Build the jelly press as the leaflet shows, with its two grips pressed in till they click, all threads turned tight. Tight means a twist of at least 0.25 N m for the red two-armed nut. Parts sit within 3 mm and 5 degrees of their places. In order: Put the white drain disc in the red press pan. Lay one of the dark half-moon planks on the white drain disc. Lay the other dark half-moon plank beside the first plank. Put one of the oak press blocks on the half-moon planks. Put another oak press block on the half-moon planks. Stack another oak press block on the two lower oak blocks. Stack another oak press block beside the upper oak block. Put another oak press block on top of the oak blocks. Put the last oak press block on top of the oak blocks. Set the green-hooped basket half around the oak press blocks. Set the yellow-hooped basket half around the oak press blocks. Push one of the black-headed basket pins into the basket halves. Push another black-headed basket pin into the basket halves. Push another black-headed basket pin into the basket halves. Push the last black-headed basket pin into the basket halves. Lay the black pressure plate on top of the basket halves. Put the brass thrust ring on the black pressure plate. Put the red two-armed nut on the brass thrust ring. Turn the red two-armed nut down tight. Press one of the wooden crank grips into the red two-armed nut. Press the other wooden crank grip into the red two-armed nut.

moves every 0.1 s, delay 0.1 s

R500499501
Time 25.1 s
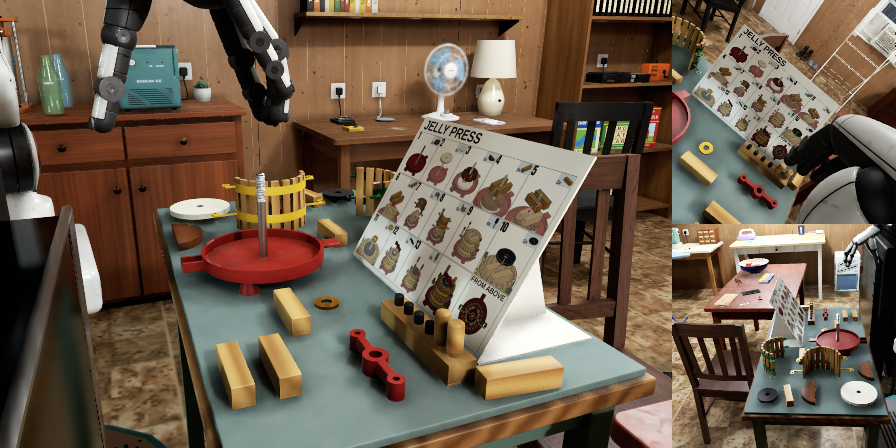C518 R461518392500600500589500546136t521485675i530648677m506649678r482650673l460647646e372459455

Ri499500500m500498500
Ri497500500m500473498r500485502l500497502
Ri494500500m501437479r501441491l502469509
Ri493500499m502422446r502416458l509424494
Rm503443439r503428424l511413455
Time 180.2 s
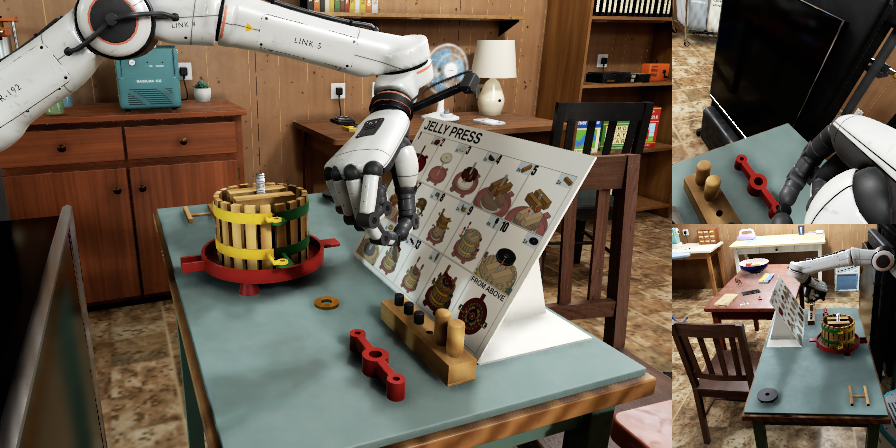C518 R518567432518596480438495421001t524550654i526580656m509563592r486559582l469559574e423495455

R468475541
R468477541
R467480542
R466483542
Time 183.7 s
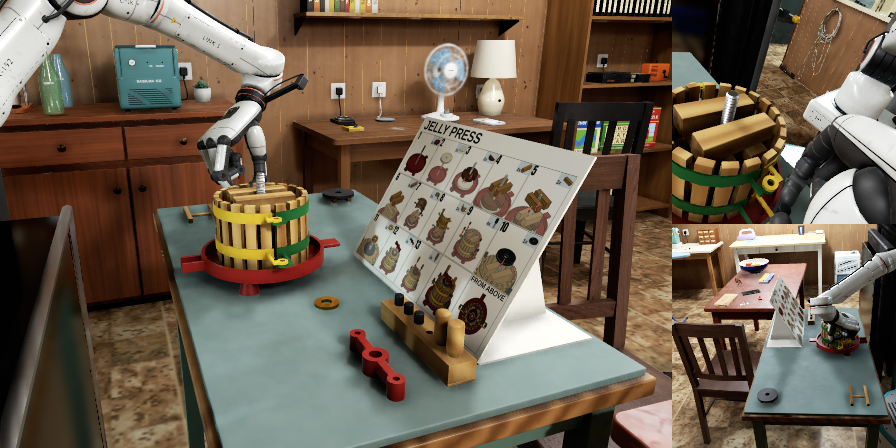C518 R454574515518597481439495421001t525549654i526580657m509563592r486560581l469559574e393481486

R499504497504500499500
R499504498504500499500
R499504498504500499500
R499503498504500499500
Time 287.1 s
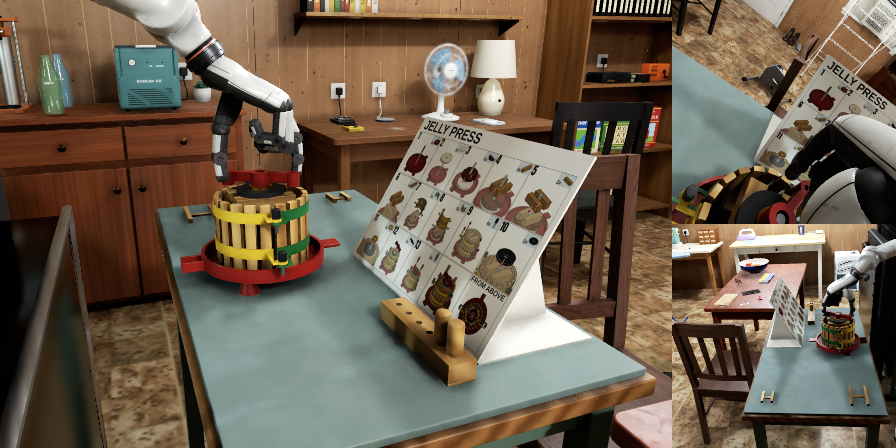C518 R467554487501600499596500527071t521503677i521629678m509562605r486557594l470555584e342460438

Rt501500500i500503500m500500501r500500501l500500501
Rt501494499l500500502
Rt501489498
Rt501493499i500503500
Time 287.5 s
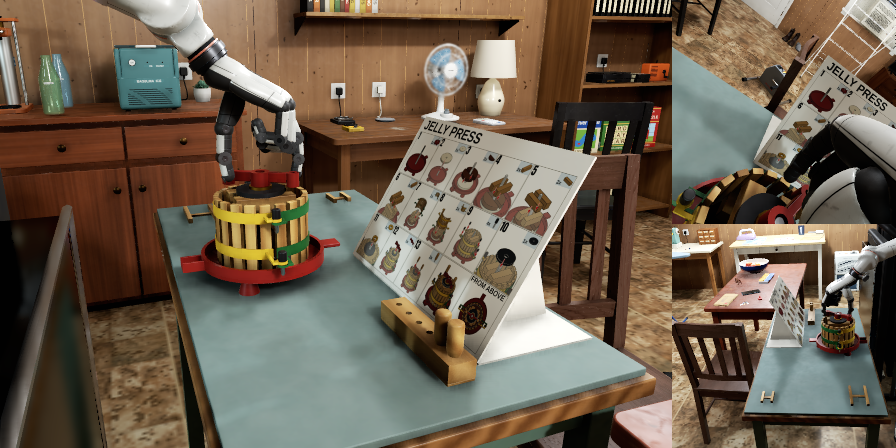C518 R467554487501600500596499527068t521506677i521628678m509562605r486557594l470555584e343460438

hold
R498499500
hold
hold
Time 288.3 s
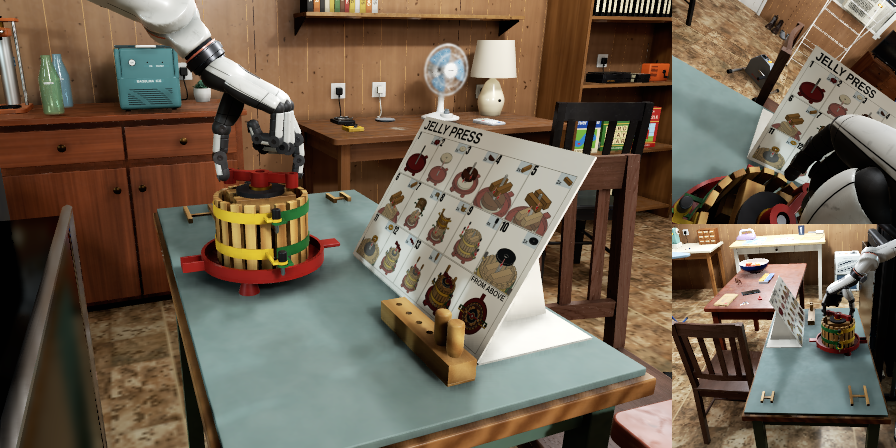C518 R467554487501600500599500513073t521501676i521629678m509562605r486557594l470556584e342460439

R500499499500519500500
R500499500500519499500t501502501
R500499500499517499500t501502500
R500499500499515500500
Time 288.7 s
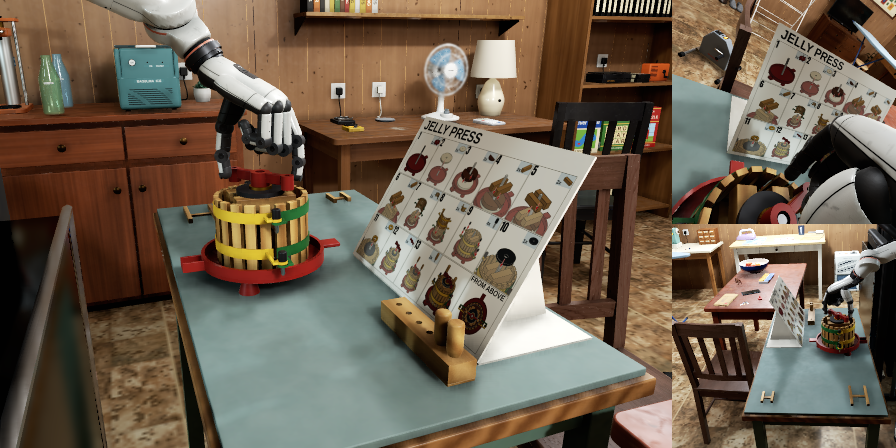C518 R466554487501600501599499485071t521503677i521629678m509562605r486557594l470556584e343461441

R500499499499514500500t500502500
R500499499500514500500
R499499500500514500500
R500499500499514500500t501502500
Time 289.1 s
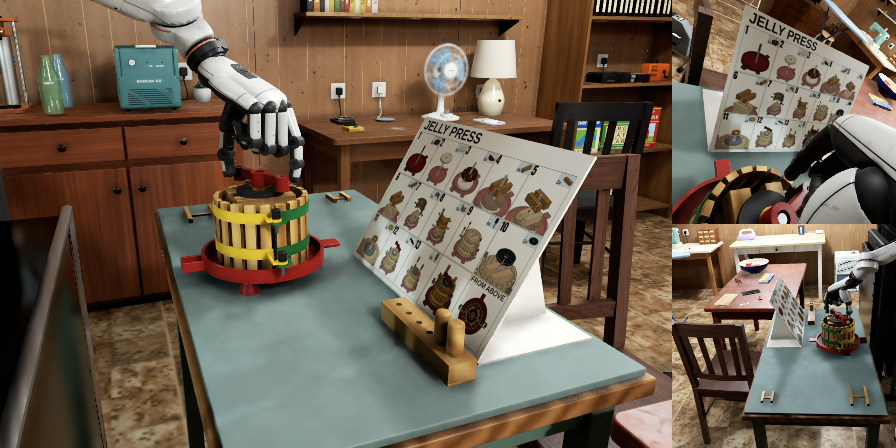C518 R467554487501600501594499465071t521503677i521629678m509562605r486557594l470556584e346462444

R500499500499514500500
R500499499500514500500
R500499499500514500500t502501500
R500499500500514500500
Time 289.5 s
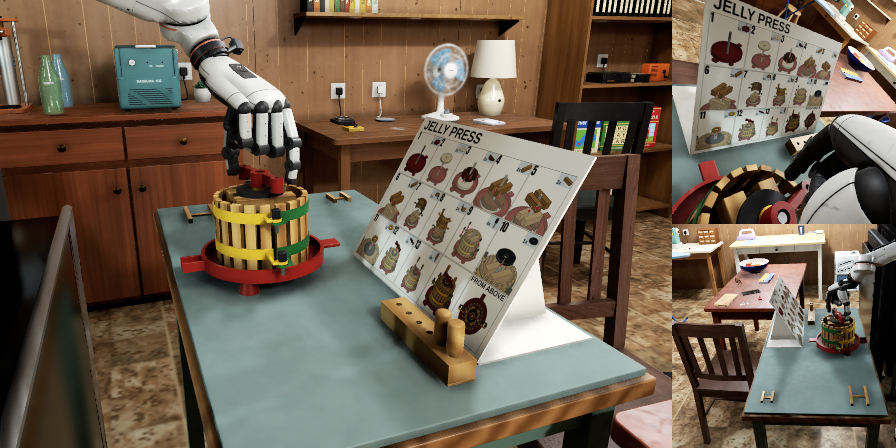C518 R466554487501600500584499446070t520504677i521629678m509562605r486557594l470556584e349464447

R500499500500514500500
R500499500500514500500t503501500
R500499500500514500500
R500499500500514501500
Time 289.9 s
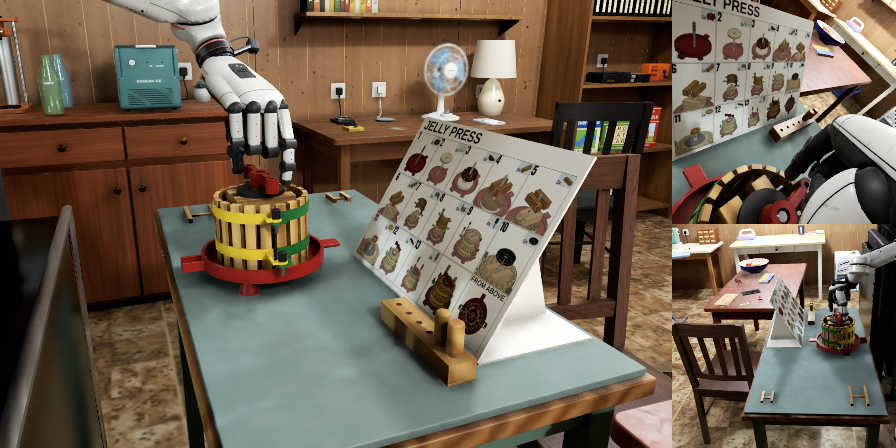C518 R466554487501600500572499430071t520503676i521629678m509562605r486557594l470556584e353466451

R500499500500514501500t504502501
R500499500500515500500t505502501
R501499500500515500500
R501499500500514500500
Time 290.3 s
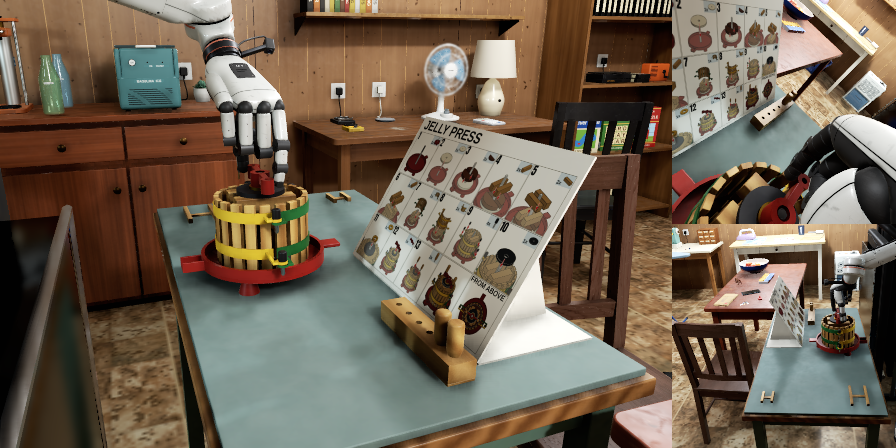C518 R466554487501600500556500417071t519503677i521629678m509562605r486557594l470556584e358469455

R501499499500514500500t507503500
R501499499500514500500
R499499499500498500500t508503500
hold
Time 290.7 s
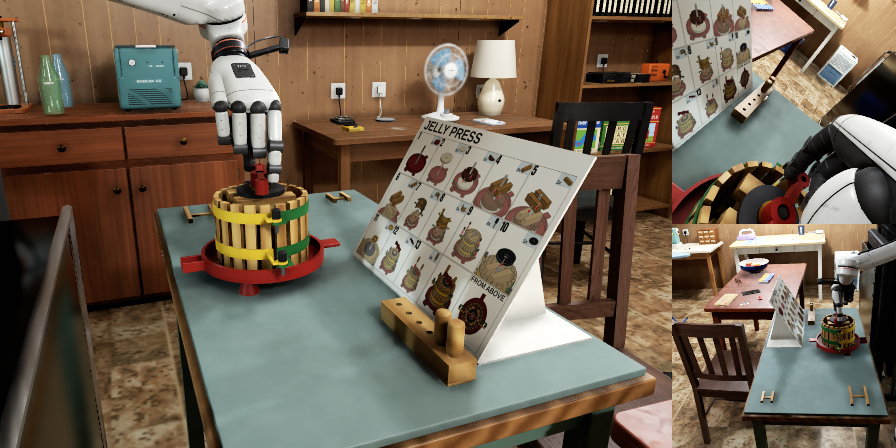C518 R466555487501600500542500409071t519503676i522629678m509562605r486557594l470556584e362473458

Rt507502501
hold
Rt503502501
hold
R501499499500506500500t502503500
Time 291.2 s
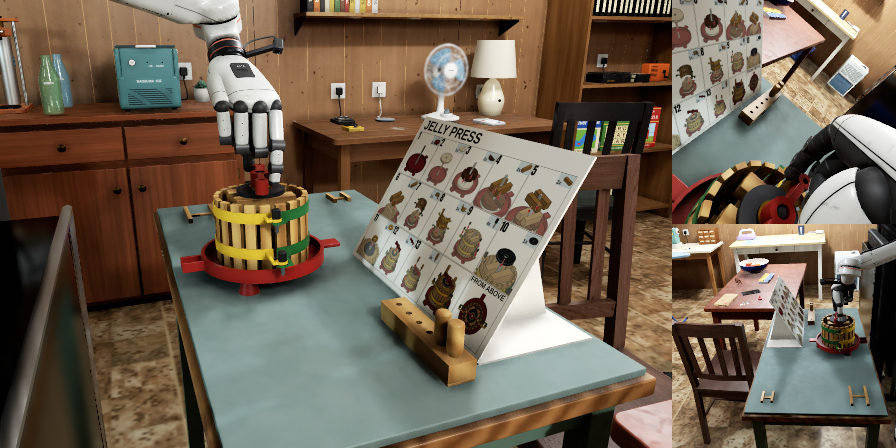C518 R466554487501600500548500412071t524503677i521629678m509562605r486557594l470556584e360471457

R501499499500510500500
Rt502503500
hold
R500499498500502500500
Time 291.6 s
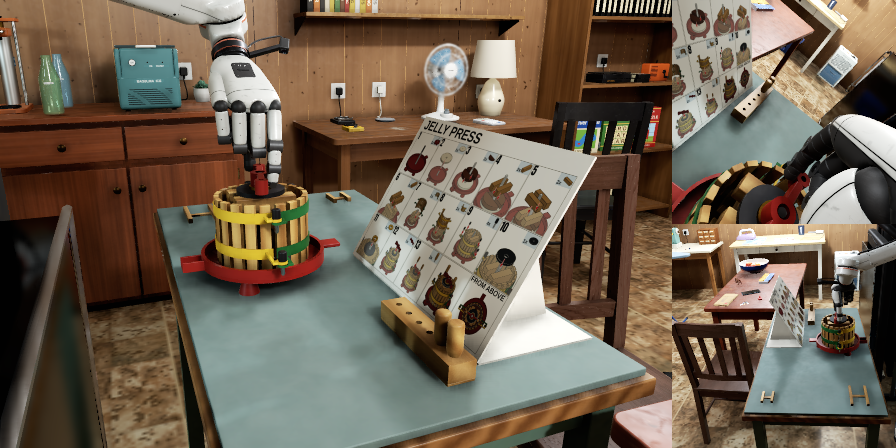C518 R466554487501600500541500409071t520503676i522629678m509562605r486557594l470556584e362473458

hold
Rt506504500
Rt507500501i499503500
R500499499500499499500t507495501i498508499
R500498499501495500500t507494501i498509499
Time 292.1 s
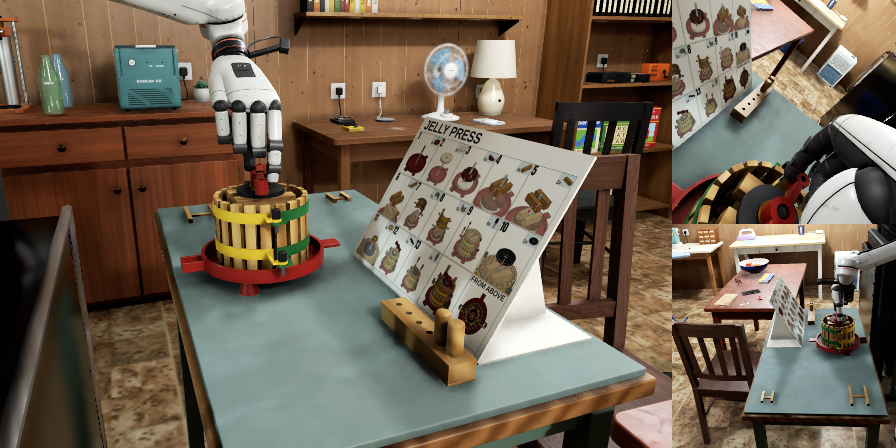C518 R466554487501600500541499409072t520502677i522630679m509562605r486557594l470556584e363473458

R500495498501491500500t505495500i498508499
R500492498500490500500t500498500i500502500
R499482499500493500500t496499499i501498500
R499476499t495500500
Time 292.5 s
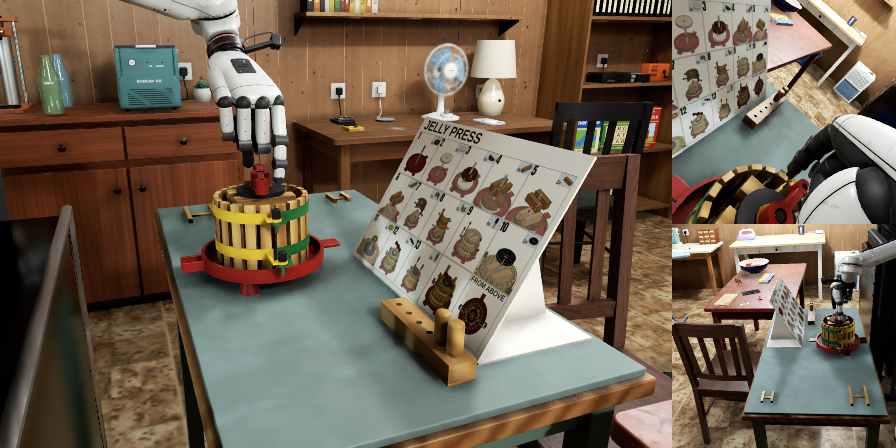C518 R466552487501600500553500415083t526496677i520639678m509562605r486557594l470556584e359471456

R500477499
R500485500
R499493499
hold
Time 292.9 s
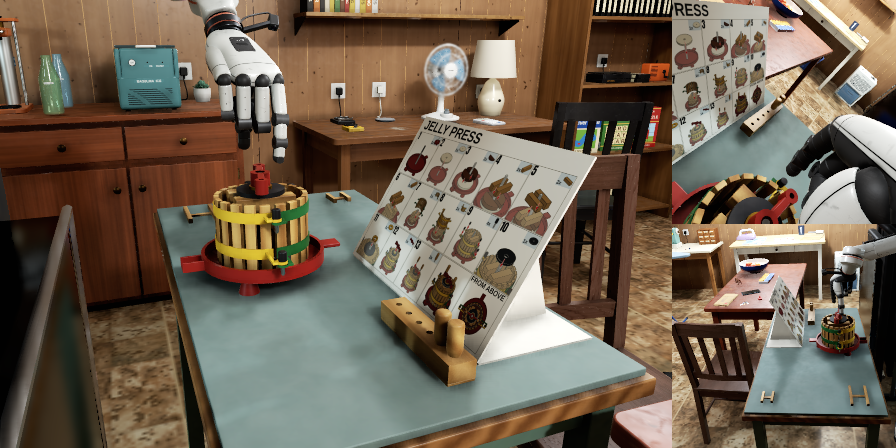C518 R467544487501600500554500416081t521496677i521636678m509562605r486557594l470556584e358469455

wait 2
Ri501501501m500500501
Rt500497500i503504501m499501516
Rt500493499i508507500m498513544
Rt500490498i509509499m499553565
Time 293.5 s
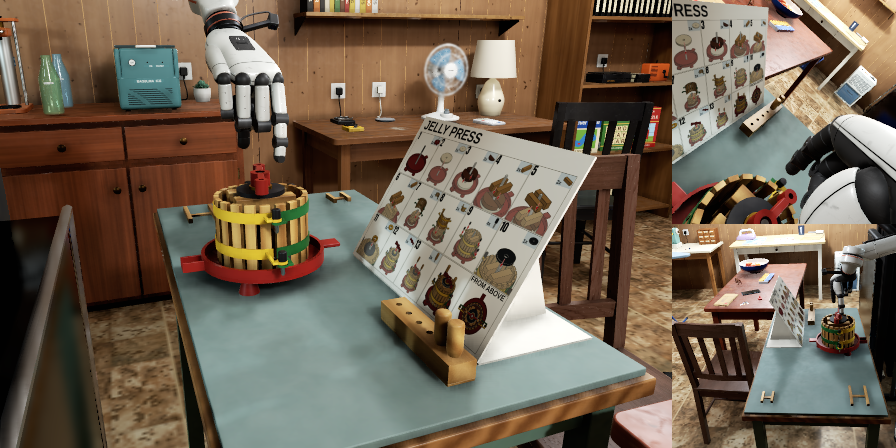C518 R466544487501600500554500416084t521495677i523639678m508561615r486557594l470556584e358469455

Rt500491499i509508499m501583554
Rt500494499m502562528
Rm502535503
Rm501514499
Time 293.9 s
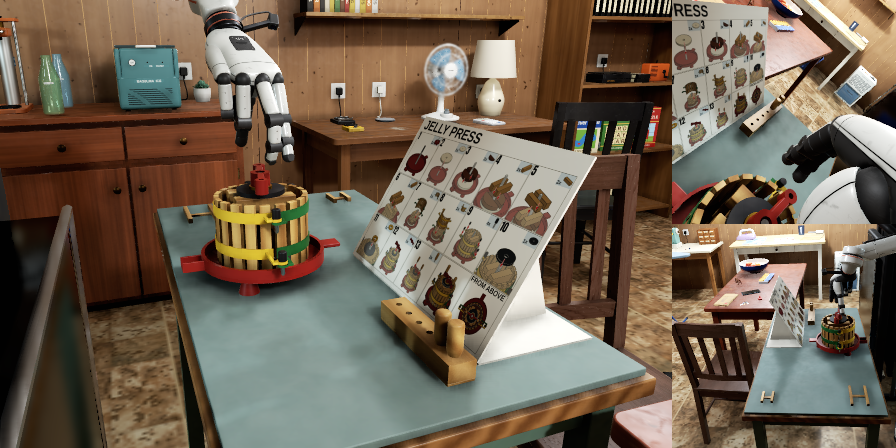C518 R466544487501600500554500416136t521484675i533647677m508638679r486557594l470556584e358469455

hold
hold
hold
hold
R503499496500499500500t500510502i500495501m500495500
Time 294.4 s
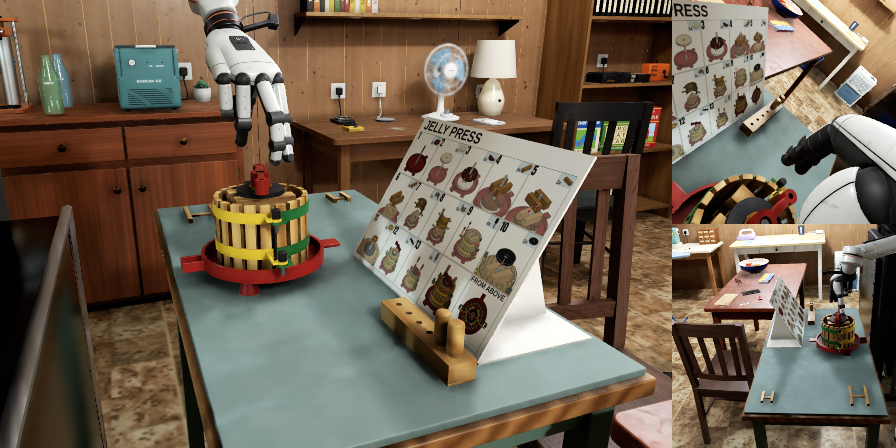C518 R466544487501600500554500416136t521484675i533647678m509649678r486557594l470556584e358469455

R506500492500498500500t500515502i500489501m500489500
R508500488500497499500t500515501i500490500m500488500
R509500486500496499500t500510500m500488500
R511500484500495500500t500509500i500495499m500488500
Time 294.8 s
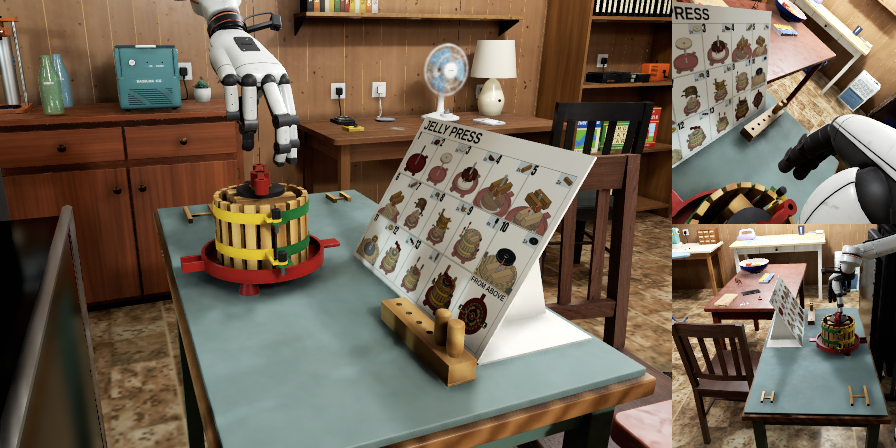C518 R469544484501600500557499418115t522500677i533635679m509638678r486557594l470556584e358469454

R513501482500495500500t500510500i500491500m500488500
R516501478500494499500t500510500i500490500m500488500
R518501475500494499500t500509500i500490500m500488500
R519500474500493499500t500509500i500490500m500488500
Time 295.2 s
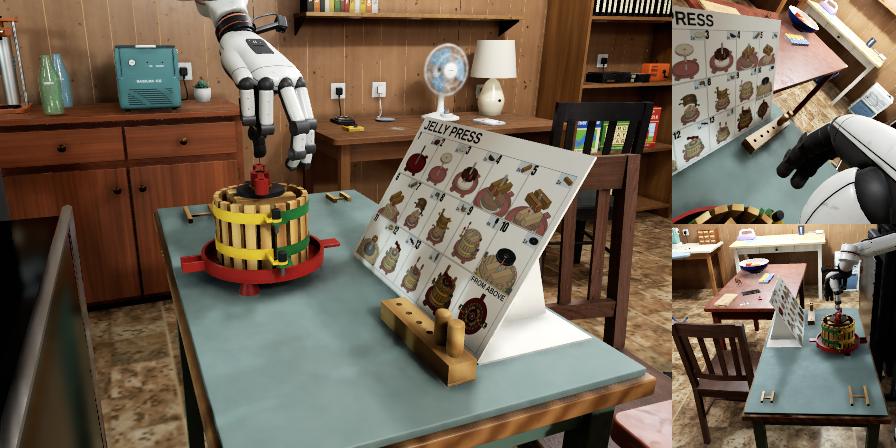C518 R476545475501600500563499423091t521511677i533625679m509623678r486557594l470556584e359469451

R520501474500493499500t500508500i500490500m500488500
R520501473500493498500t500508500i500490500m500488500
R520502472499492498500t500509500i500489500m500488500
R520502471499492499500t500509500i500488500m500488500
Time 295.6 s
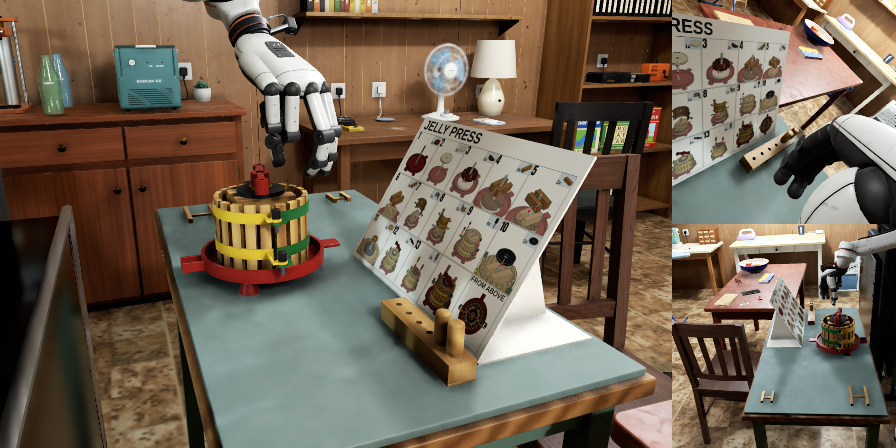C518 R485546464501600500572499430067t522521677i533612679m509607678r486557594l470556584e361469447

R520503473500493499500t500510500i500487500m500489500
R521503473500493498500t500510500i500487500m500494500
R520503473500493498500t500511500i500493500m500496500
R520505473500492499500t500502499i500497499m500498499r500500499
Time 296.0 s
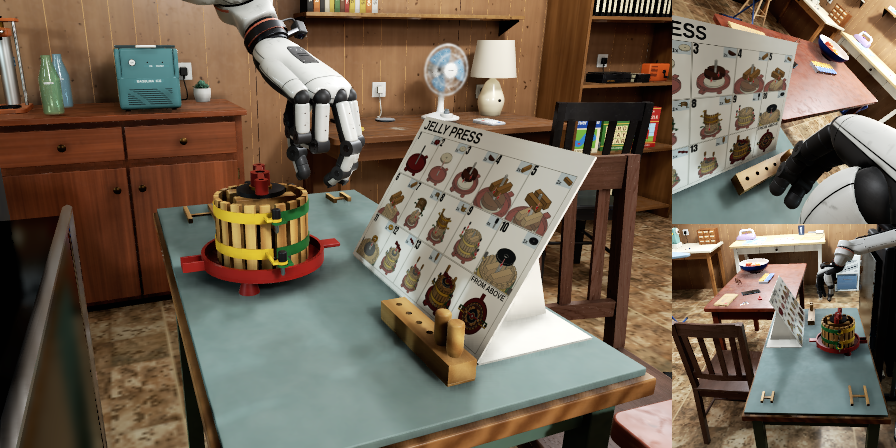C518 R495547452502600499579498439041t522533677i533596679m509595678r486557594l470556584e364470442

R520506473500492499500t500509497i500494498m500494498r500500497l500500498
R520506473499493498500t500502499i500498499m500499499r499500500l501500500
R521506473499493498500t500510498i500495499m500496499r500500498l500500499
R520507473500493498500t501516497i499493499m500494498r500500496l501501497
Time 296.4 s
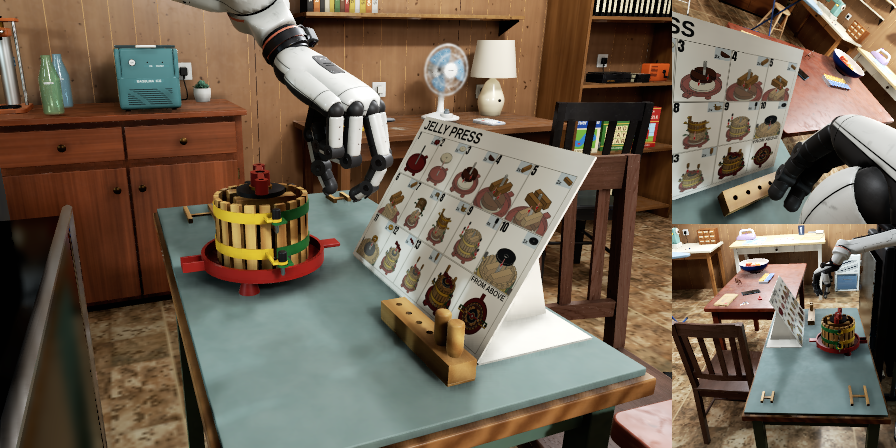C518 R504550441502600499586497449030t522540675i533592677m509592677r486557593l470556584e369472438

R520509473500493498500t502521495i499490498m500491497
R520509474500493498500t499493502i501504501m500505502r500500502l500500502
R520510475500493499500t499485504i501508502m500508503r500500503l500500503
R519510474500493499500
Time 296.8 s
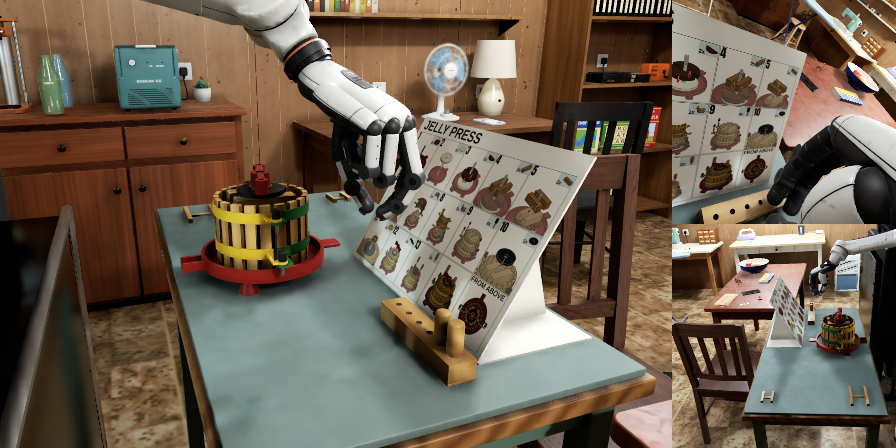C518 R513555429503600499591497458017t522550674i533588677m509589676r486557591l470556582e375476434

R519510474500493498500r500500502l500500501
R519510474500493498500
R519511475500493498500
R519511475500493499500
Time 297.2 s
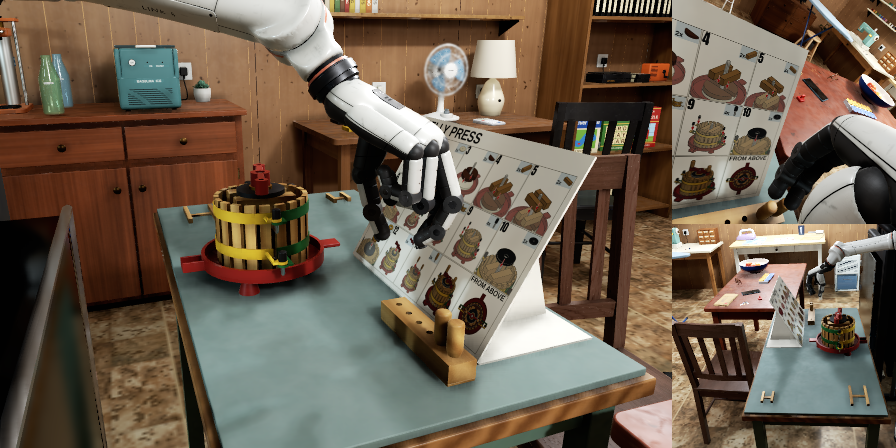C518 R522559418504600499595496468033t521539677i534593678m509594678r486557594l469556584e382482428

R519512475500493499500
R518512477500493498500
R517511478500494498500
R514511481500495499500
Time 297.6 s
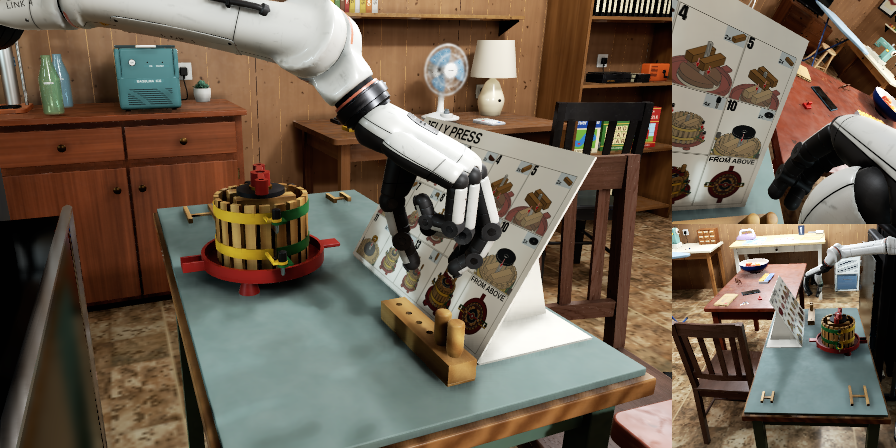C518 R530565407504600499598495479033t521539677i534593678m509594678r486557594l469556584e390492422

R511513486500496499500
R508513490500497498500
R505511494
R502510496500499499500
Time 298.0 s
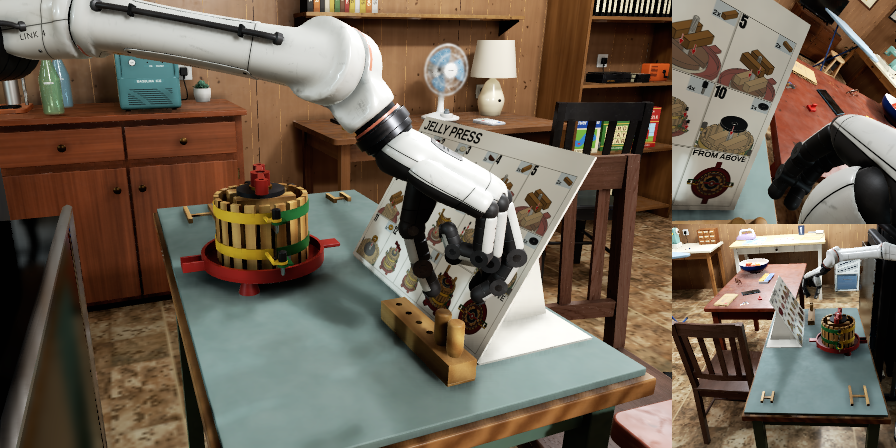C518 R535571401505600499599495484033t521539677i534593678m509594678r486557594l469556584e396500418

R500509498
hold
R499500501
hold
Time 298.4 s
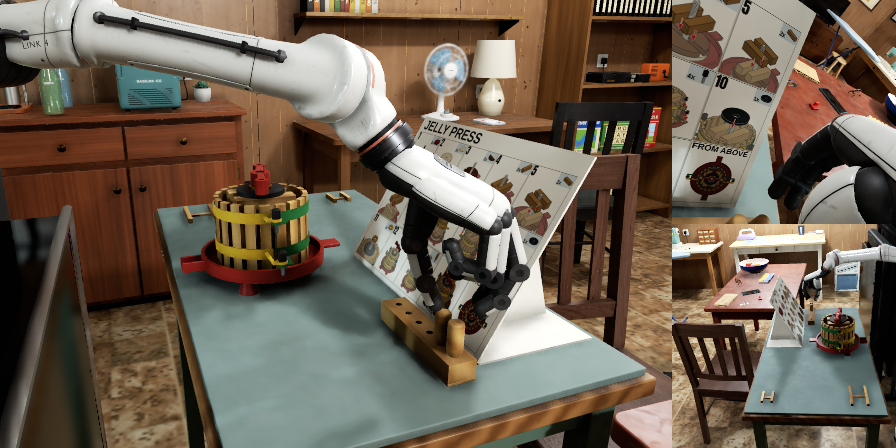C518 R536574400506600499599494485033t521539677i534593678m509594678r486557594l469556584e397502417

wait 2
R499498500
R499501500
R498508500
R498514501
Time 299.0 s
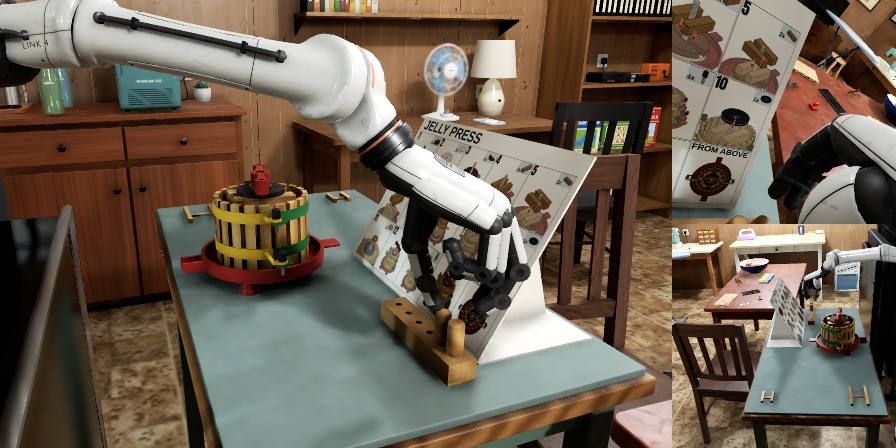C518 R536575400506600499599494485033t521539677i534593678m509594678r486557594l469556584e397502417

R498518501
R499516501
R499513500
R499507500
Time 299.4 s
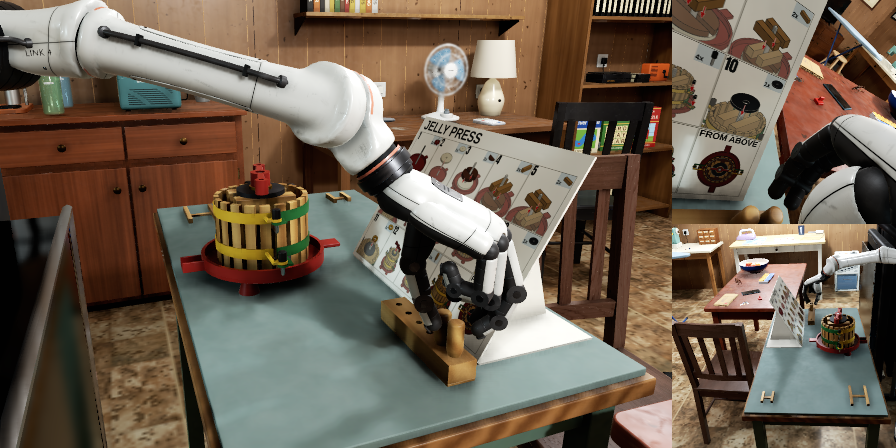C518 R536582401506600499599494485033t521539677i534593678m509594678r486557594l469556584e397503417

hold
hold
hold
hold
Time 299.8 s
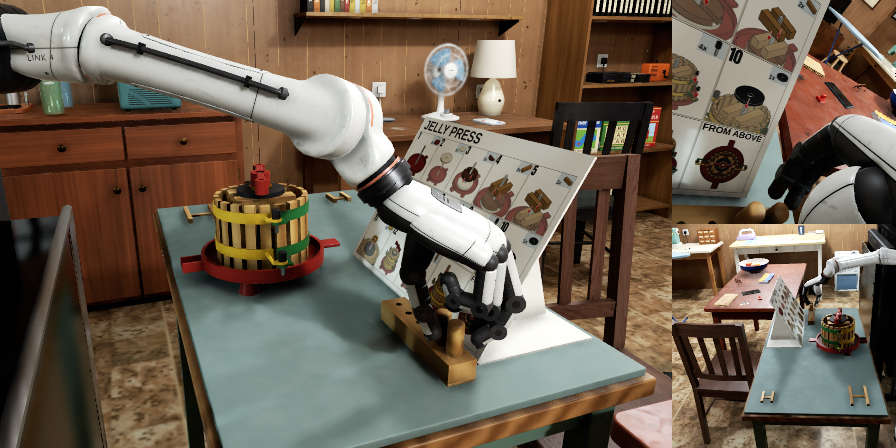C518 R536584401506600499599494485033t521539677i534593678m509594678r486557594l469556584e398504417

hold
hold
R499498502
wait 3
Rt500506500i500495500m500495500
hold
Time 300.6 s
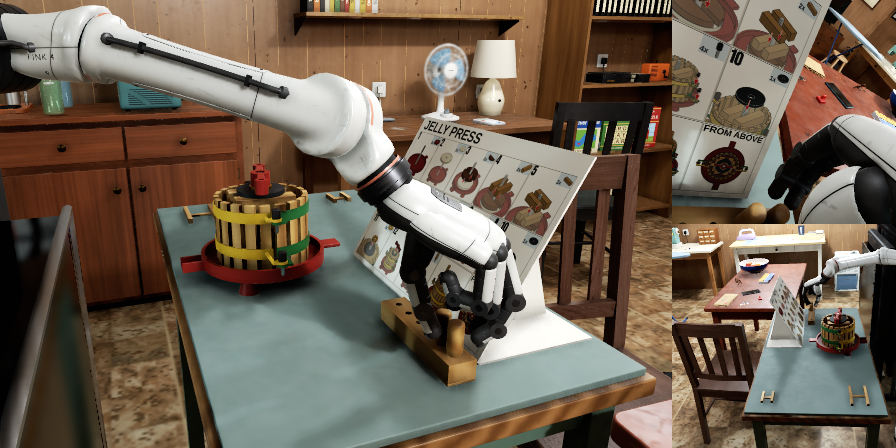C518 R536584401506600499599494485033t521539677i534593678m509594678r486557594l469556584e398504418

Rt500506500i500495500m500495500
Rt500505500i500495500m500495500
Rt500504500i500495500m500495500
Rt500504500i500494500m500495500
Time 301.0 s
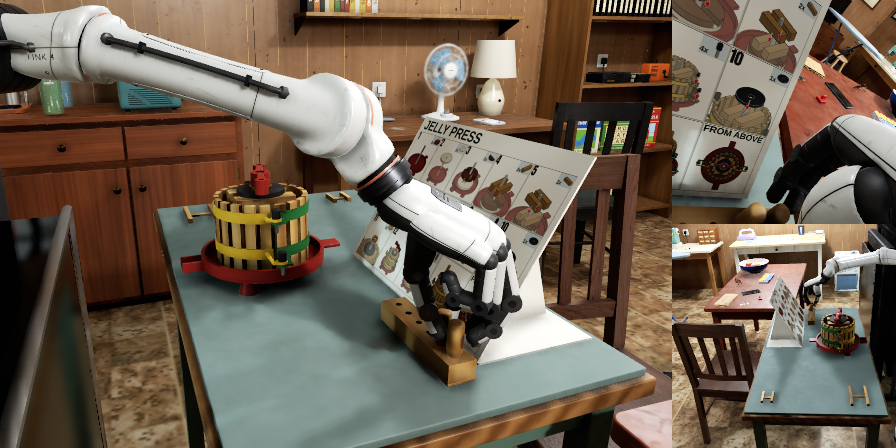C518 R536584401506600499599494485020t522546677i534587678m509588678r486557594l469556584e398504418

Rt500505500i500494500m500495500
Rt499500500i500499500m500495500
Rt500502499i500498499m500499499
Rt501515495i499493497m500495497r500501498l501500498
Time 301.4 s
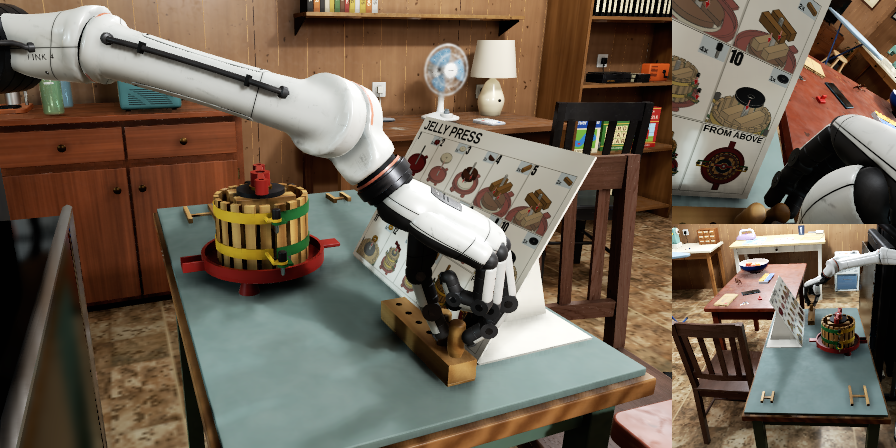C518 R536584401506600499599494485013t521548677i534582679m509582679r486557594l469556584e398504418

Rt503528490i498487495m499490494r500500496l501501496
Rt503526491r500500496
Rm499489495r500500496l501501496
Ri496487495r500500496l501501497
